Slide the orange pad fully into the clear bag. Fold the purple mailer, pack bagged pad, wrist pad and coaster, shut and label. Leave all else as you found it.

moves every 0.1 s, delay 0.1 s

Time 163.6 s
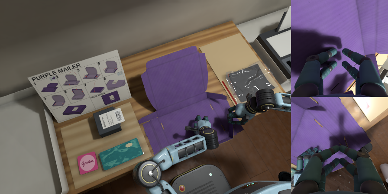C568 R605734316477597491590518461000t518493631i519506630m481507631r481494630e691690304 L569752315507584553511446583011t519514631i519487631m481486631r481514631e498689252

R507502498501494505500t500501499i500498499m500497499r500502499 Li500474504
R520506494504484513500t500498500i500501500m500501500r500498500
R532509490506475520500t500491501i500509501m500509501r500491501
R538510488507470525500t500490501i500510501m500511501r500489501
R540511487507468526500t500489500i500512500m500513500r500488500
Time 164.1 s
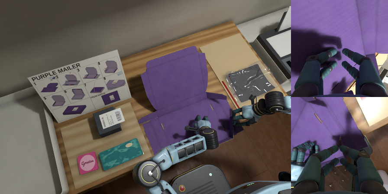C568 R612736313464593490592533480006t518488631i519510631m481511631r481489631e700694297 L569752315508584553511446583011t519514631i519486631m481486631r481514631e498689252

R540511487507468526500i500508500m500508500r500492500
R538514489507471525500t500494500i500507500m500507500r500493500
R533520490506475524500t500497500m500504500r500496500
R527528493503481521500r500498500e513509464
R521538496500489517500e506508477
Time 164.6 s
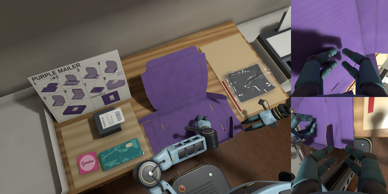C568 R627742307439576478573565521028t518478631i519522631m481522631r481478631e717700271 L569752315508584553511446583011t519514631i519486631m481486631r481514631e498689251

R511539497497495513500m500499500
R498534495497499509500m500499500
R486522492 Lm500472504
R478508490499500502500 Li500474504
R478492491
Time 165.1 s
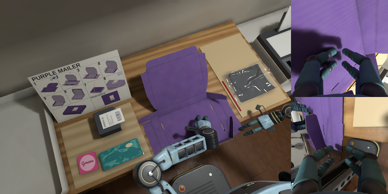C568 R628755305429564472560577524028t518478631i519522631m481522631r481477631e719702266 L569752315508584553511446583012t519514631i519486631m481486631r481514631e498689251

R484479494
R489470496 Li500473505m500471505
R489467496i500499500
R486467496i500497500
R482469494i500494499
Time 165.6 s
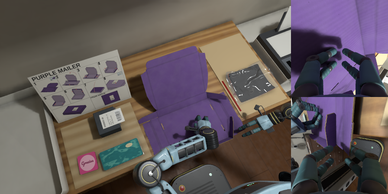C568 R622745302429564472560577524033t518478631i519527632m481522631r481477631e719701268 L569752315507584553511446583012t519514631i519486631m481486631r481514631e498689252

R477473492
R473476490i500491498 Lm500472504
R470481489i500490498 L499513500i500474504
R468486488i500490498
R470491489i500489498
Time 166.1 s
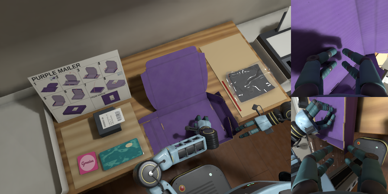C568 R613735298429565472560576524032t518478631i519526632m481522631r481477631e717700273 L569752315507584553511446583012t519514631i519486631m481486631r481514631e498689252

R475495490
R491499497i500491498
R515505507
R533513515
R541522518
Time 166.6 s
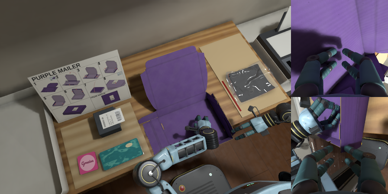C568 R609734297429564472560577524024t518478631i519518630m481522631r481477631e715700278 L569752315507584553511446583012t519514631i519486631m481486631r481514631e498689252

R535523515i500499500e509507476 Lm500473504e500506502
R521516509i500501500 Li500474503
R509508504i500503501
Ri500505501
Ri500505501
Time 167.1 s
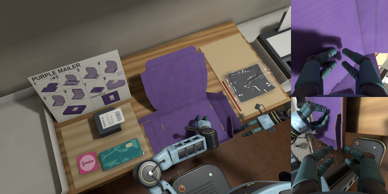C568 R620740301428564472559577524023t518478631i519517630m481522631r481477631e718702269 L569752315508584553511446583012t519514631i519486631m481486631r481514631e498689252

hold
hold
hold
hold
R510492512501500497500t500501500r500501500 L499498500
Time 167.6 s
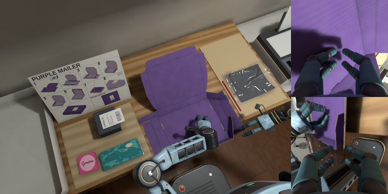C568 R620740301429564472559577524027t518478631i519521631m481522631r481477631e718702269 L569752315508584553511446583012t519514631i519486631m481486631r481514631e498689251

R516482522502500494500t500505500i500496500m500496500r500505500 L498484500i500488503m500488503r500499500
R502471527504500491500t500505499i500493498m500492498r500508498 L493472498497497500500r500500501
R478464524505500488500t500504500i500496500m500495500r500504500 L485466494494494499500t500498500i500504500m500503499r500498500
R457464519505501487500t500504500i500496500m500495500r500504500 L468467488489488498500t500496498i500515495m500518494r500493497e488482482
R446470514505503488500i500498501r500503501 L452473484483482497500t500497500i500512497m500513497r500497500
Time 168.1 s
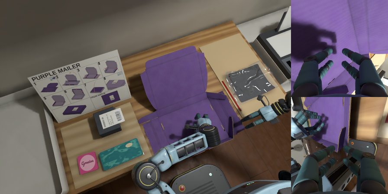C568 R620731310436573474568569527018t518483631i519517630m481516631r481483630e716700275 L566743314506587550507450586020t519513631i519477634m481477634r481513631e497686250

R440482507504507491500t500503499i500496499m500495498r500505498 L442476481479478496500t500498499i500511496m500511496r500495498
R436492500503512493500t500510496i500484494m500484493r500516493 L438477479477477496500t500493497i500515494m500513494r500488495
R433501494502515495500t500502499i500496499m500496499r500504499 L437478478476476496500t500501500i500502500m500502500r500499500
R432506491502516496500t500506498i500491497m500491497r500510497e450481538 L437479480476476496500t500496499i500507497m500507497r500493497
R431509490502516497500t500495502i500507503m500508503r500493503e446481535 L438482486477476495500t500501503i500499503m500499503r500501503
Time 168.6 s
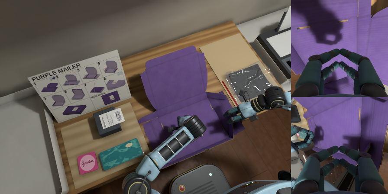C568 R594726313444582485579558519001t518490629i519507628m481507628r481492628e699692298 L541733306499597522476478595000t519509629i519493629m481492629r481506629e490682239

R432511490502516497500t500496502i500507503m500507503e440480531 L440486494479475495500t500499502m500501502r500500502
R435517490501516497500e438482526 L443494509485473493500t500498502i500500503m500501502r500499502
R439524491501517498500 L445500524492471492500t500496500i500503501m500504500r500497500
R446535493501517499500 L448506536497469491500t500493497i500510495m500511495r500489495
R453544494501517501500 L450510543500468492500t500485492i500522487m500523487r500477487
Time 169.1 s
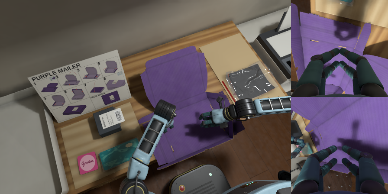C568 R566733310448585498585552501011t518486631i519513631m481513631r481486630e674684311 L517730309507600500441504581000t519507632i519493632m481493632r481506631e488682236

R465546495501513501500 L451511546501468492500t500490495i500515492m500515492r500485492
R477542496501510501500 L452511547501469492500t500498499i500504498m500505498r500495498
R488534498 L457510542501472493500r500496498
R496526499 L465509535501476494500i500504498m500504498
R500516499 L478506522502484497500t500498499i500504498
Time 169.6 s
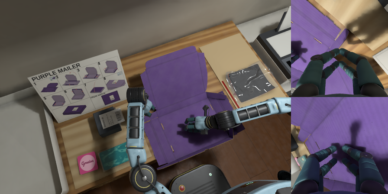C568 R553750309448585507584552488011t518486631i519514631m481514631r481486631e657687315 L497734328519598504414515548000t519506631i519494631m481493631r481506631e495687248

hold
L497500502
Ri500502501 Lr500496498
Rm500503501
Ri500503501
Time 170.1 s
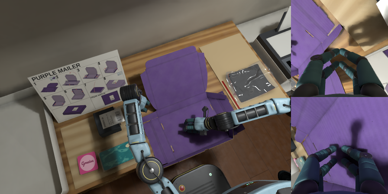C568 R553752309448585508584553488010t518486631i519512630m481512630r481486631e656688315 L493735332520598508409516539000t519506631i519494631m481493631r481506631e501689254

Rm500504501 Lm500504498
Ri500504502
Rm500505502 Lt500498499
Ri500505502 L502500499i500503498r500496498
Rm500506502
Ri500505502
Ri500506502
Rm500506502
Rm500507502
R501504499i500506502 Lr500497498
R501507499i500507502
R501510499m500507502
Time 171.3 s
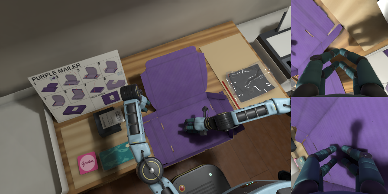C568 R553752309448585508584553488010t518486631i519512631m481512630r481486631e656688315 L493735332520598508409516539000t519506631i519493630m481493631r481506630e501689254

R501511500m500508502 Lm500503498
Ri500509503m500510503 L500500499
R499510500i500511504
R499511500i500513504m500513505
R499512500i500514505m500514505
Ri500515506m500516506
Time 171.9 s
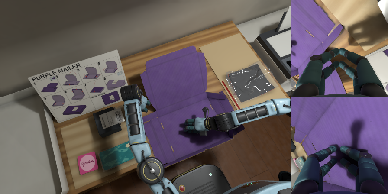C568 R554753309447585508584553488007t518486631i519509629m481509628r481486631e656689315 L493735332520598508409515539000t519506631i519493630m481493630r481506630e501689254

Ri500517506m500517506
Ri500518507m500519507
Ri500520506m500521507
Ri500521506m500522507
Ri500522506m500523507
R498512500i500523506m500524507 L499503500
R498513500i500524507m500525507 L499519501
Ri500525507m500526507 L499536501499500501500
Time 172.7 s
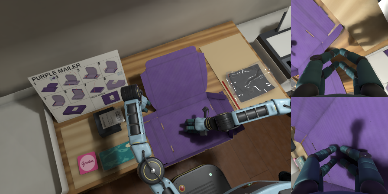C568 R554753309447585508584553488007t518486631i519509629m481509629r481486631e656689315 L493736332520598508409515539000t519506631i519493630m481493630r481506630e502689254

Ri500526507m500528507 L499545500
Ri500527507m500529507 L500543496
Ri500528507m500529507 L503527485
Ri500529506m500530506 L507510474
R499514500i500530506m500531506 L509495466
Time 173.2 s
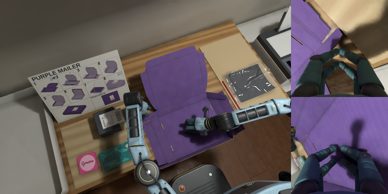C568 R554753309447584508584554488008t518486631i519510630m481510630r481486631e656689315 L494750330519598507409514539000t519507631i519495629m481493630r481506630e498696252

R499513500i500530506m500532506 L510490462e469490458
Ri500531506 L511488463t500497499e475487461
Ri500532505m500533505 L514484466i500501500e480489465
Rm500533505 L520482472t500498499e486491473
Ri500532505m500533505 L526482479e492492483
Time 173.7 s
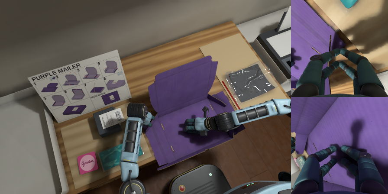C568 R554752309447584508584554488009t518486631i519512631m481511631r481486631e656689315 L499745315518598508409514539000t519508631i519495629m481493630r481506630e486691236

R500513500m500533505 L532485488
Ri500532504 L536489496
Rm500534504 L538493504
Ri500532504 L538497510
Ri500532504 L535502514
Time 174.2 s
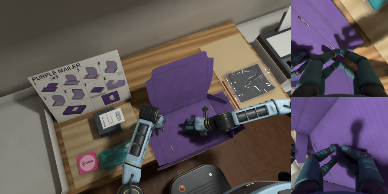C568 R553752309447584508584554488011t518486631i519513631m481513631r481486631e656689315 L513740312519598508409514539000t519508631i519494630m481493630r481506630e484688233

Rm500533504 L531505516
R501513500 L524506514
Ri500532504 L517506511
Rm500534504 L510504507t500497499
Ri500532503 L503501503
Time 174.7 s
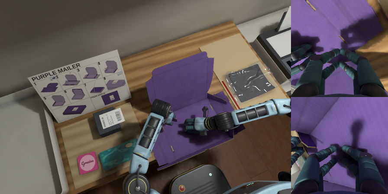C568 R553752309447584508584554488011t518486631i519514631m481514631r481486631e656689315 L524741317519598507409515539000t519508631i519494630m481493630r481506630e489688241

L492491495
L481480487m500502499r500497499
L471467483
L468460483t500498499
L476469488
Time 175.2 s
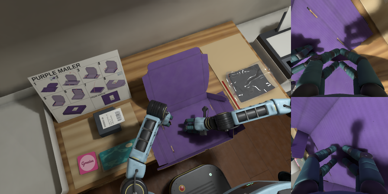C568 R553752309447584508584554488012t518486631i519514631m481514631r481486631e656689315 L518734314519598508409515539000t519507631i519494630m481493630r481506630e487687237

Rm500533503 L488483494m500503499
L496494498
hold
Rm500532503
hold
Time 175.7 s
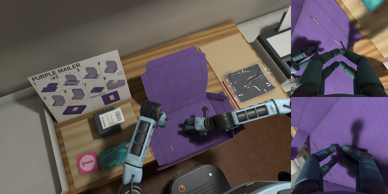C568 R553752309447584508584554488012t518486631i519515631m481515631r481486631e656689315 L513728311519598507409515539000t519507631i519494630m481493630r481506630e486685234

Ri500530503
hold
L500501503r500497499
hold
Rm500531504
Lm500504499
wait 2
L503503484509511499500
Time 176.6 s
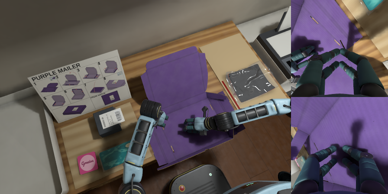C568 R553752309447584508584554488012t518486631i519515631m481515631r481486631e656689315 L513728312519598507409515539000t519507631i519494630m481493630r481506630e486685234

Ri500529503 L506505468517522499500
Ri500529504 L508507455523531498500e473516434
L508507452524534498500e478517428
L509507451524534498500
Rm500530505 L509507451524534498500
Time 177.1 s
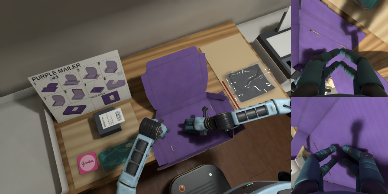C568 R553752309447584508584554488012t518486631i519515631m481515631r481486631e656689315 L515730300525594523425504566000t519507631i519494630m481493630r481506630e478689216

L509507451524534498500
L508508452525535498500
Ri500528504m500530504 L508508452525535497500
L508508453525535497500
L508507453524535498500
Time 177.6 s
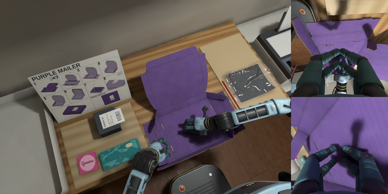C568 R553752309447584508584554488012t518486631i519515631m481514631r481486631e656689315 L519733279543581538465476591000t519507631i519494630m481493630r481506630e478698185

L508507453524535498500t500497499
L508508453525535498500e527513453
Ri500527504 L508509455525534497500e525513462
Rm500529504 L507512459523532497500e521512472
L506517466520529498500r500496498e515508481
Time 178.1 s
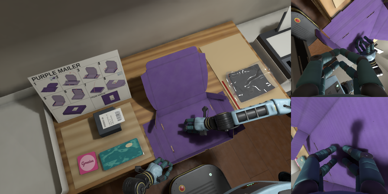C568 R553752309447584508584554488012t518486631i519515631m481514631r481486631e656689315 L522736259565566538509444582000t519507631i519494630m481493630r481506630e488703162

L504527478514520499500e508505491
L501534491
L496531507498503503500t500498499
L493520520492498507500
Ri500526504 L492507531487494514500
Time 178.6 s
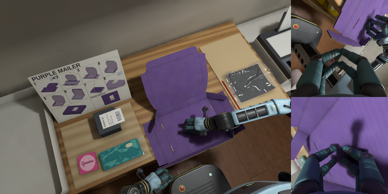C568 R553752309447584508584554488012t518486631i519515631m481514631r481486631e656689315 L523747250575558531527430565000t519507631i519494630m481493630r481506630e491704159

L493497538483492519500
L493493541483491523500
L494493543484491523500r500497499
Ri500526505 L497494543486492524500
L500494543487492524500
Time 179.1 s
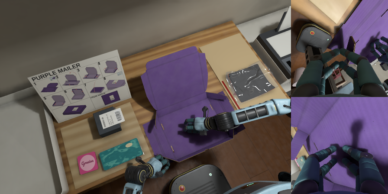C568 R553752309447584508584554488012t518486631i519515631m481514631r481486631e656689315 L520748265555581521535454582000t519507631i519494630m481493630r481506630e480700178

L508494541488494523500e490481570
R502514500 L516495537490495521500
L525496531494497515500t500490496i500513494m500514493r500486493
Ri500526504 L532498524497498509500t500483491i500524486m500525485r500475485
Ri500526504 L535500517499499504500t500480488i500528481m500529480r500471480
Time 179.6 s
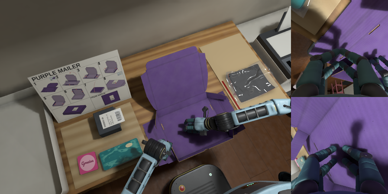C568 R553752309447584508584554488012t518486631i519514631m481514631r481486631e656689315 L523746281526596510539480590000t519507631i519495630m481493630r481505630e476693207

L535501511i500527482m500529481
L530502506i500527482r500472481
L523502503
L514502501t500487493i500520489m500521488r500479488
L505500500t500493497i500510495m500512494r500489494
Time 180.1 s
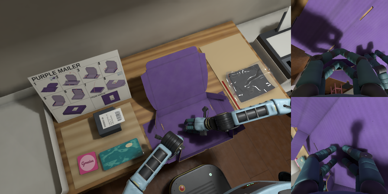C568 R553752309447584508584554488012t518486631i519514631m481514631r481486631e656689315 L536746285522597509538483591000t519505630i519496629m481494630r481504630e478691219

L491494500t500499500i500501500m500502499r500498499
L477485499t500500499m500502499r500498499
L467472495i500501499
Ri500526504 L464464492t500499499
L474470493
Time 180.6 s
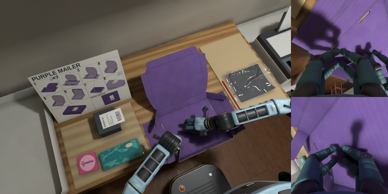C568 R553752309447584508584554488012t518486631i519514631m481514631r481486631e656689315 L531742285523597509538482591000t519508630i519494630m481493630r481506630e478691216

hold
Lr500497498
Rm500530503 L499499501
Lt500498499
Lr500497499
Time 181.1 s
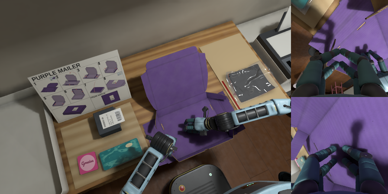C568 R553752309447584508584554488012t518486631i519514631m481514631r481486631e656689315 L525734283523597509538482591000t519508630i519494630m481493630r481506630e477690211

L497502494504506498500i500501500m500502499r500498500
Ri500526504 L490506482512516494500t500502500i500497500m500498499r500503500
L484509471519525489500t500509501i500490502m500490501r500511501
Ri500526504 L481510464522530487500t500510501i500488501m500488501r500513501
L481511463523531487500t500512501i500487501m500487501r500514501
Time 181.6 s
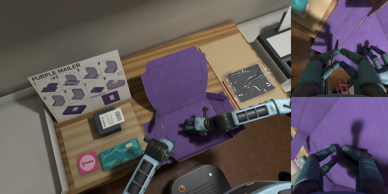C568 R553752309447584509584554488011t518486631i519514631m481514631r481486631e656689315 L522736278530594516550470581003t519510630i519491630m481490630r481509630e476693200

Rm500530504 L481511463524532487500t500507500i500492500m500492500r500508500
L482515466523530487500t500506500i500493500m500494500r500506500
Ri500526504 L483520470521526487500t500503500i500496500m500497500e518512459
L486528476516519487500t500501500i500498500e514509472
L488537483511511488500r500500499e509508483
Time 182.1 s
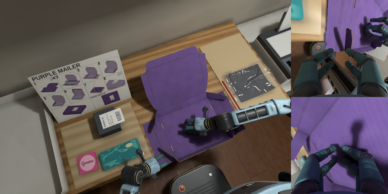C568 R553752309447584509584554488012t518486631i519514631m481514631r481486631e656689315 L515741263557578526568437538029t519523631i519478631m481477631r481523631e482700173

L495539490507505489500r500499500
L506534497504501492500m500501500
L516521504502500495500t500499500i500501500
L523507509
Rm500531504 L522493509
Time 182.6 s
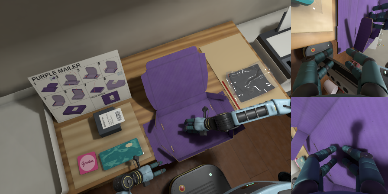C568 R553752309447584508584554488012t518486631i519514631m481514631r481486631e656689315 L514754259571565529560424524029t519523631i519477631m481477631r481523631e484702169

L516479507
L511470505
L510467505
L513467506
L518469508i500505499
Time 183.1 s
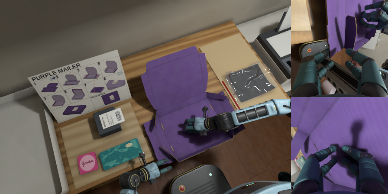C568 R553752309447584508584554488012t518486631i519514631m481514631r481486631e656689315 L521746261571564529560424524032t519522631i519474632m481478631r481522631e483702170

L522472509i500507499
L526476511i500508499
L529481513i500509498
L532486514i500510498
L530491513
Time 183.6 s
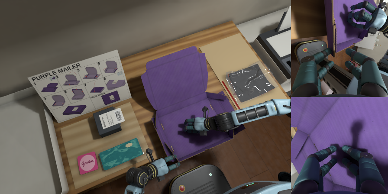C568 R553752309447584508584553488012t518486631i519514631m481514631r481486631e656689315 L530735265571565529560424525032t519522631i519474632m481478631r481522631e481701174

L525495511i500510498
L508499504
L485504494i500507498
L466512487
L458522483
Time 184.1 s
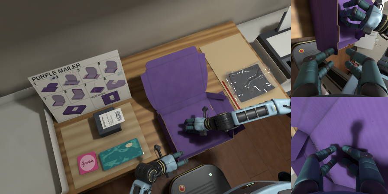C568 R553752309447584508584554488012t518486631i519514631m481514631r481486631e656689315 L536733267571564529560424524025t519522631i519481631m481478631r481522631e480700178

Re498504501 L465523486i500501500e509507481
L479517491i500499500
L491508497i500498501
Li500496501
Li500495501
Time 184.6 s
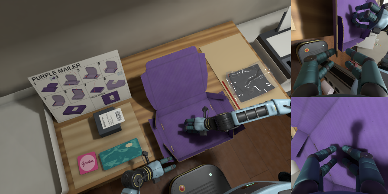C568 R553752309447584508584554488012t518486631i519514631m481514631r481486631e656689315 L524740262571564529559423524023t519522631i519483630m481478631r481522631e483702170

hold
Rm500530504
Rm500530505
L500500501t500499500i500501500m500501500r500498500
R502504500 L486501504499500501500t500495500i500504500m500505500r500494500
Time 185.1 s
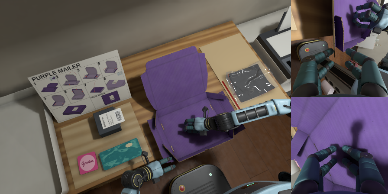C568 R553752309447584508584554488012t518486631i519514631m481514631r481486631e656689315 L524740262571564529559423524028t519522631i519478631m481478631r481522631e483702170

R502490500 L464502508499500502500
R502476500i500525504 L452504520499500503500t500495500i500504500m500505500r500494500
R503466500m500525502 L454506532499500504500t500495500i500504500m500505500r500494500
R503460500i500500501m500512500 L463507546498500505500t500495500i500504500m500505500r500494500
R503458501t500498500i500487498m500488498r500498500 L471508555498500505500t500495500i500504500m500505500
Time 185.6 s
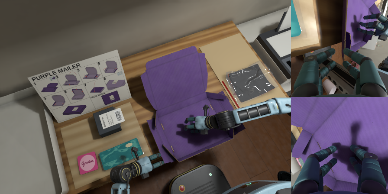C568 R553746309448585508584553488034t518486631i519536635m481538636r481486631e657686315 L510741268570566528561425525017t519516631i519483631m481483631r481515631e480701177

R511465511500493499500t500503498i500509497m500510497r500506497 L483511552499500505500i500504500m500504500
R525477526499483498500t500496501i500499498m500515496r500496501 L498514540t500499500i500501500m500501500
R538487540499474496500t500496501i500488497m500506496r500496501 L508513524500499503500t500496499i500505499m500506498r500493498
R545494548498469496500t500493501i500495497m500499497r500492501 L511510512t499500500i500502500m500501500r500500499
R548496551498467496500t500496500i500489497m500493498 L508506505t500501500r500501500
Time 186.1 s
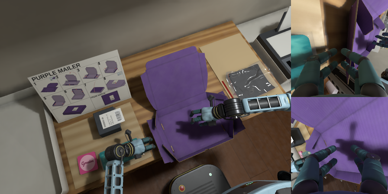C568 R560733316450586500586550500032t518484631i519532633m481548633r481485631e665685313 L503746287567570526565429526007t519511631i519487631m481489631r481510631e476699197

R548498551498466495500t500496500i500496499m500490499r500495500 Li500500501
R548498552499466495500m500488500 Lt500501500
R548499552499466494500t500496500i500499500m500488500r500496500
R548499552499467495500i500501500m500488500
R547499551499467494500t500497500i500502500r500497500
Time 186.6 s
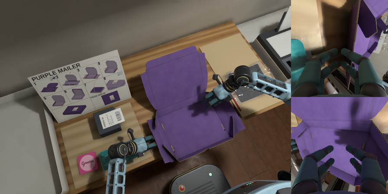C568 R580731338462589476579545541029t518478631i519523631m481533631r481478631e668691314 L505748288566571526565429527006t519511631i519489631m481489631r481511631e476699198

R542502543499470495500
R532508531499476495500
R520516516500484497500
R508523502
R501528493501496498500e501509501
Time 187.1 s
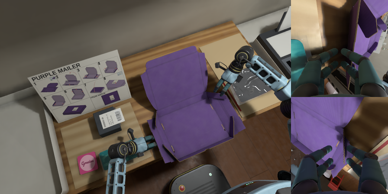C568 R596733354479590462560543568033t518475631i519525631m481526631r481475631e656692316 L505748288566571526566429527006t518511631i519489631m481489631r481511631e476699198

R497531488e506510500
R497525489e505508500
R498515493e502504500
Re500503500
hold
